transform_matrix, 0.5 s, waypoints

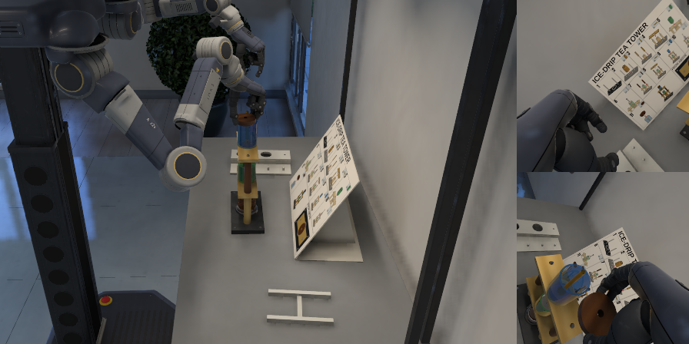R 440 1 363, 0 -1 -100, 77 64 -1, 51, tips 15 14 124, 24 80 125, 6 79 125, -10 43 56, -22 42 51. L 469 283 393, 0 -1 -100, -94 34 0, 17, tips 15 -24 124, 15 -69 125, 6 -44 74, -10 -40 66, -21 -39 60. Base. Camera 384 -1288 939, 6 86 -50, 100 -6 2
right matrix: -0.635 0.772 -0.002 0.440 0.772 0.635 -0.011 0.001 -0.007 -0.009 -1.000 0.363; gripper: 0.051; thumb: 0.015 0.014 0.124; index: 0.024 0.080 0.125; middle: 0.006 0.079 0.125; ring: -0.010 0.043 0.056; little: -0.022 0.042 0.051
left matrix: -0.345 -0.939 0.003 0.469 -0.939 0.345 -0.005 0.283 0.004 -0.005 -1.000 0.393; gripper: 0.017; thumb: 0.015 -0.024 0.124; index: 0.015 -0.069 0.125; middle: 0.006 -0.044 0.074; ring: -0.010 -0.040 0.066; little: -0.021 -0.039 0.060
base: 0.000 0.000 0.000

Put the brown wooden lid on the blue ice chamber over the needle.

right matrix: -0.635 0.772 -0.002 0.450 0.772 0.635 -0.006 0.064 -0.004 -0.006 -1.000 0.383; gripper: 0.036; thumb: 0.016 0.033 0.121; index: 0.023 0.071 0.124; middle: 0.006 0.069 0.123; ring: -0.011 0.043 0.055; little: -0.021 0.041 0.051
left matrix: -0.341 -0.940 -0.001 0.469 -0.940 0.341 -0.004 0.292 0.004 -0.001 -1.000 0.393; middle: 0.006 -0.044 0.073
